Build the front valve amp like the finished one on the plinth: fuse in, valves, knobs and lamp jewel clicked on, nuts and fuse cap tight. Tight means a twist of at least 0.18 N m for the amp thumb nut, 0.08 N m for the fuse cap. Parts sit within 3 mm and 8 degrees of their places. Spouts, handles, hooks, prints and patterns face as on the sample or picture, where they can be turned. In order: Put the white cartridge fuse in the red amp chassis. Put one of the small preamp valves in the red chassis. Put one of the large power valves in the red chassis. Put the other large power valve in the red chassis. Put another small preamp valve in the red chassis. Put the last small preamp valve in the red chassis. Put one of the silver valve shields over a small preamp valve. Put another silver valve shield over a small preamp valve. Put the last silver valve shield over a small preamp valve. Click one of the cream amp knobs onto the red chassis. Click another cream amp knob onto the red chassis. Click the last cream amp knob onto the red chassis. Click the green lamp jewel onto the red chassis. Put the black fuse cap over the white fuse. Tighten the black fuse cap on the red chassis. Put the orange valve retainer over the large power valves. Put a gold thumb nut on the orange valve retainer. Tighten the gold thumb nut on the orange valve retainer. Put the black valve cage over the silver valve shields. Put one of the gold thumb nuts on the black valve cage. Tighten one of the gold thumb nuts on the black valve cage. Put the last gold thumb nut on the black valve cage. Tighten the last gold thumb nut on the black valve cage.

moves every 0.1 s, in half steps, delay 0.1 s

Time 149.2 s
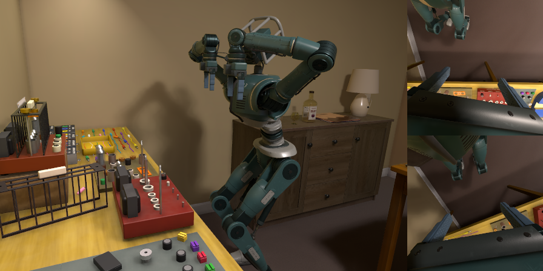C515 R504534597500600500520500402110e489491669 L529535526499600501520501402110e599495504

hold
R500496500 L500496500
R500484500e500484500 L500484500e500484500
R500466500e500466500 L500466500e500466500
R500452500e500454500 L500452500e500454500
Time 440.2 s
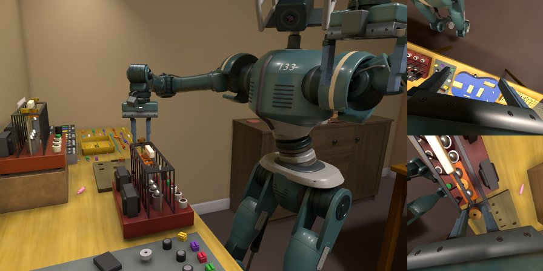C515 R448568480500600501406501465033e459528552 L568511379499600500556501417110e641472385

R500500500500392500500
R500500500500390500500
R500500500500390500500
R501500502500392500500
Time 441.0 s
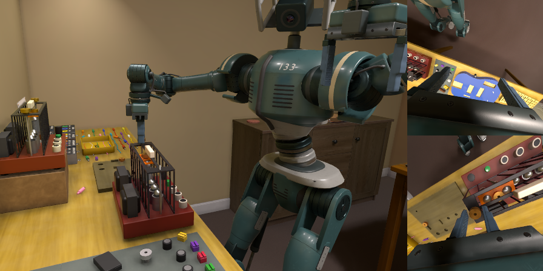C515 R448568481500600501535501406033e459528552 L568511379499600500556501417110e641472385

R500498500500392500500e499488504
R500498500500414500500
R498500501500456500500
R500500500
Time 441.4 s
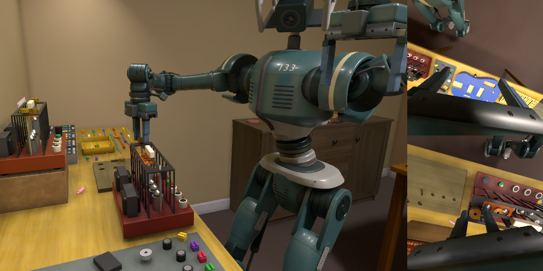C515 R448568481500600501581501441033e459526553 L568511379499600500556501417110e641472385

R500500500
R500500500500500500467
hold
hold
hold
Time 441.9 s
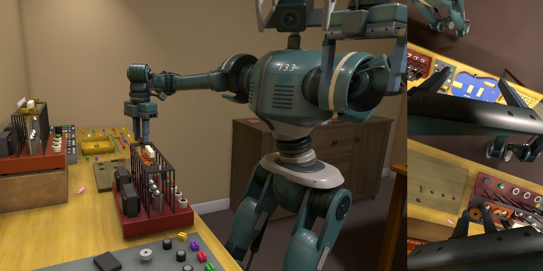C515 R448568481500600501581500441025e459526553 L568511379499600500556501417110e641472385

hold
hold
R500500500500524500500
R500500500500566500500
R500500500500596500500
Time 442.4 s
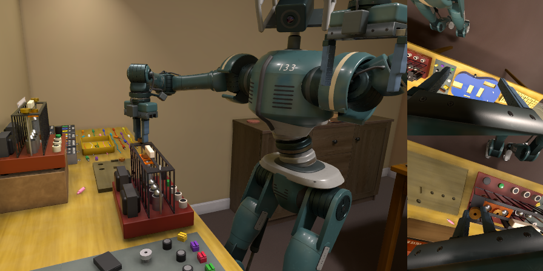C515 R448568481500600501573500432025e459527553 L568511379499600500556501417110e641472385

R500500500500606500500
R500500500500610500500
R500500500500610500500
R500500500500610500500
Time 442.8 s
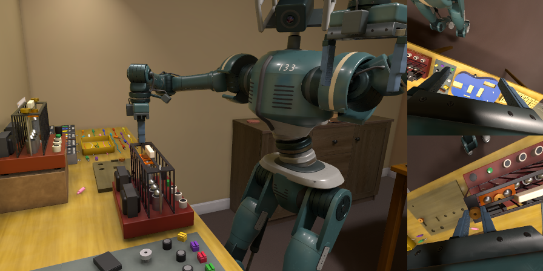C515 R448568481500600501506501400025e459527552 L568511379499600500556501417110e641472385

R500500500500610500500
R500500500500610500500
R500500500500608500500
R500500500500608500500
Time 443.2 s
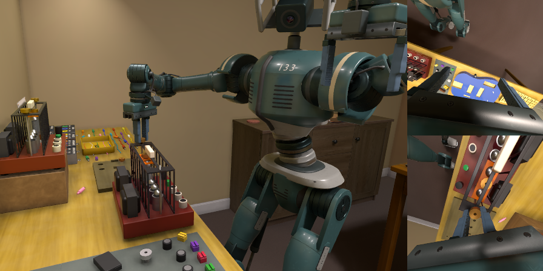C515 R448568481500600501433500426025e459528552 L568511379499600500556501417110e641472385

R500500500500608500500
R500500500500610500500
R500500500500610500500e500496500
R500500500500608500500
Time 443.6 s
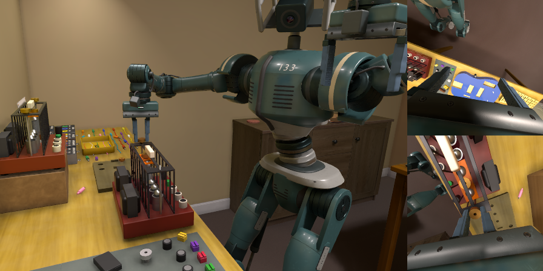C515 R448568481500600501400500495025e459529552 L568511379499600500556501417110e641472385

R500500500500608500500
R500500500500610500500
R500500500500610500500
R500500500500608500500
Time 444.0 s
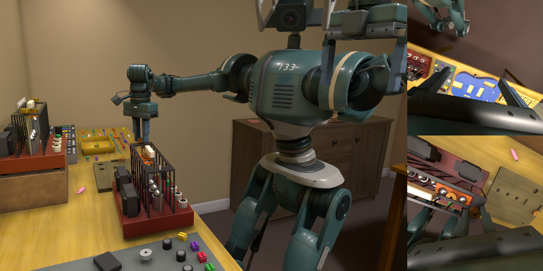C515 R448568481500600500426500567025e460529552 L568511379499600500556501417110e641472385

R500500500500608500500
R500500500500610500500
R500500500500610500500
R500500500500608500500
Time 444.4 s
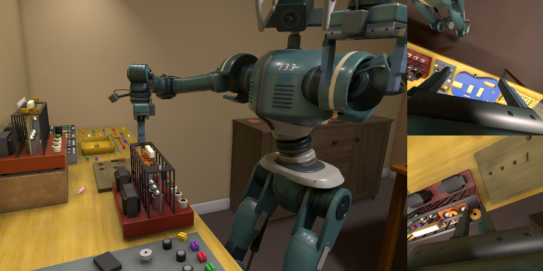C515 R448568481500600500495500600025e460530552 L568511379499600500556501417110e641472385

R498500501500608500500
R498500501500610500500e500498500
R498500501500610500500
R500500500500610500500
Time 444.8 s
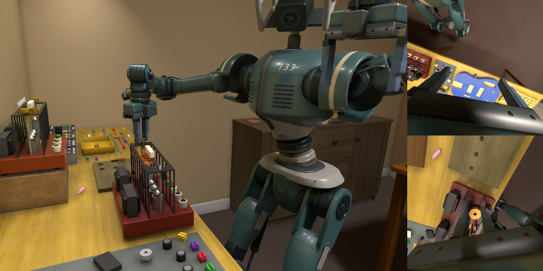C515 R448568481500600500567500574025e460530552 L568511379499600500556501417110e641472385

R500500500500608500500
R500500500500586500500
R500500500500544500500
R498500501500512500500
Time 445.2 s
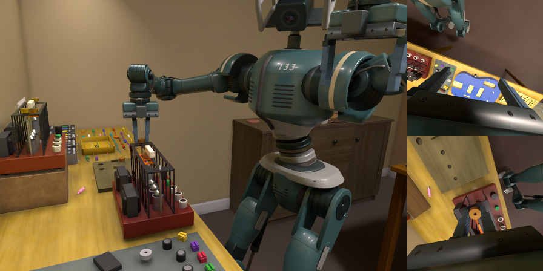C515 R448568480500600501599500516025e460531551 L568511379499600500556501417110e641472385

hold
hold
R500500500500500500510
R500500500500500500508
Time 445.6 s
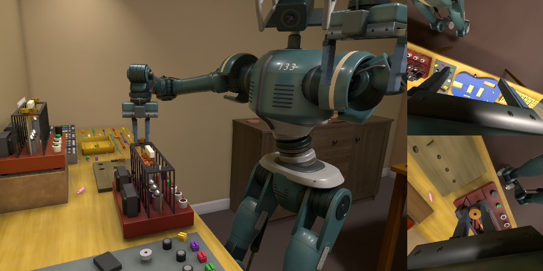C515 R448568481500600501599500515026e460531551 L568511379499600500556501417110e641472385

hold
R500500500
R500500500500476500500
R500500500500434500500
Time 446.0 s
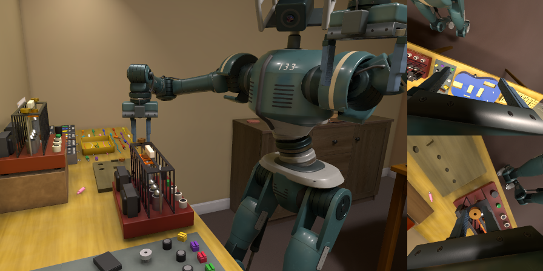C515 R448568481500600501599500516033e460531551 L568511379499600500556501417110e641472385

R500500500500404500500
R500500500500392500500
R500500500500392500500
R500500500500390500500
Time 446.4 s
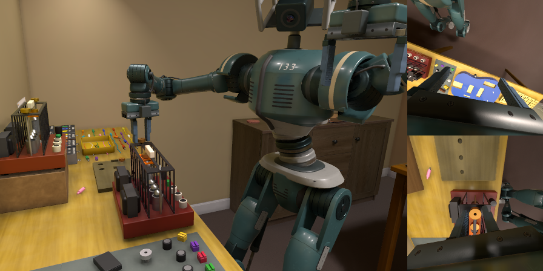C515 R448568481500600501567500574033e460531552 L568511379499600500556501417110e641472385

R500500500500390500500
R500500500500392500500
R500500500500392500500
R500500500500392500500e499490504
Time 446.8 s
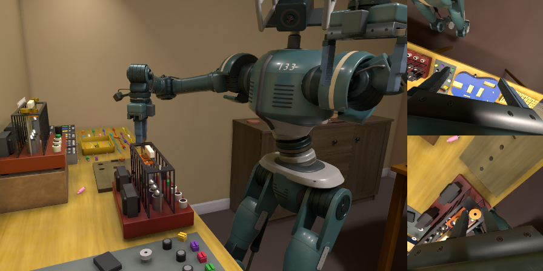C515 R448568480500600501495499600033e460530552 L568511379499600500556501417110e641472385

R500500500500390500500
R500500500500392500500
R500500500500390500500
R500500500500392500500
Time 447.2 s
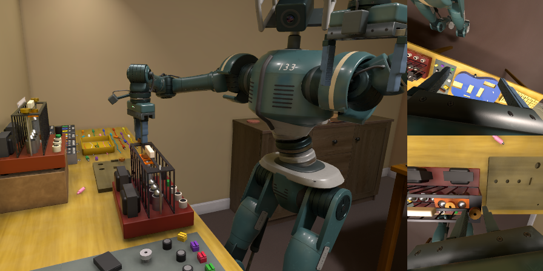C515 R448568481500600501426499567033e459529552 L568511379499600500556501417110e641472385

R500500500499390498500
R500500500499390498500
R500500500498390501500
R500500500498392501500
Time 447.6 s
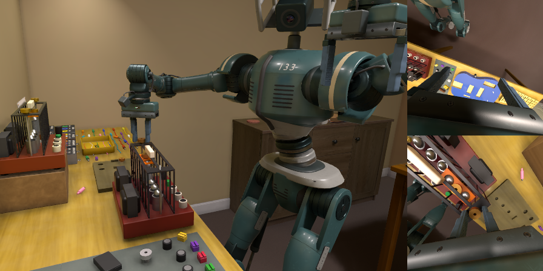C515 R448568481500600501400500494033e460529552 L568511379499600500556501417110e641472385

R500500500500392500500
R500500500500392500500
R500500500500392500500
R500500500500392500500
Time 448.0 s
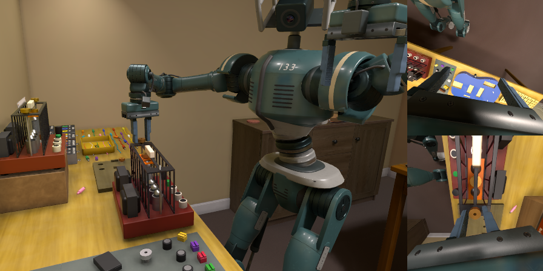C515 R448568480500600500434500425033e460528552 L568511379499600500556501417110e641472385

R500500500500392500500e499488502
R500500500500390500500
R498498501500392500500
R500500500500392500500
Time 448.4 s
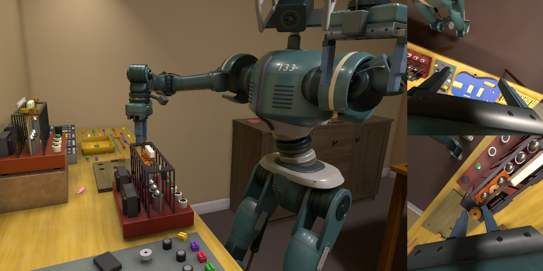C515 R448568481500600500506500400033e459527553 L568511379499600500556501417110e641472385

R500500500500392500500
R500500500500390500500
R500500500500414500500
R500500500500456500500
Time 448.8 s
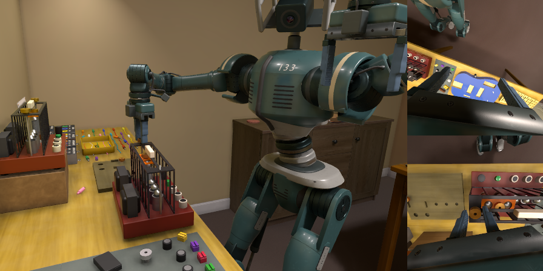C515 R448568481500600501574500432033e459527552 L568511379499600500556501417110e641472385

hold
hold
R500500500500500500467
hold
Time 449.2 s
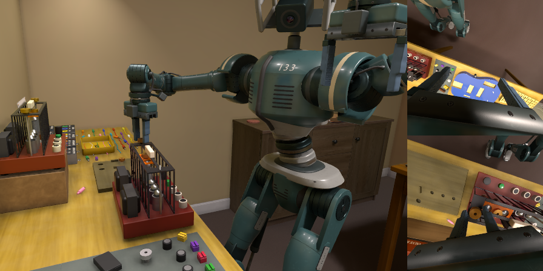C515 R448568481500600501581500441031e459527552 L568511379499600500556501417110e641472385

hold
hold
R500500500500524500500
R500500500500566500500
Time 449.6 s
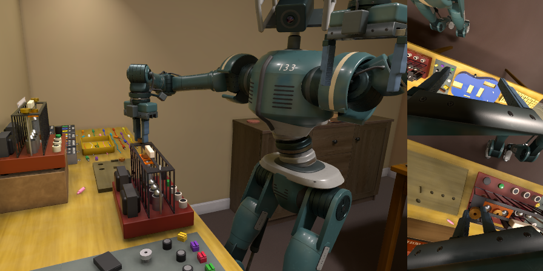C515 R448568480500600500577500436025e459527552 L568511379499600500556501417110e641472385

R500500500500598500500
R500500500500608500500
R500500500500608500500
R500500500500608500500
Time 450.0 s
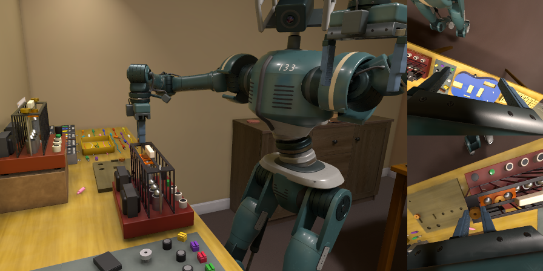C515 R448568481500600500515500401025e459528552 L568511379499600500556501417110e641472385

R500500500502608499500
R500500500502610499500
R500500500500610500500
R500500500500610500500e501494502
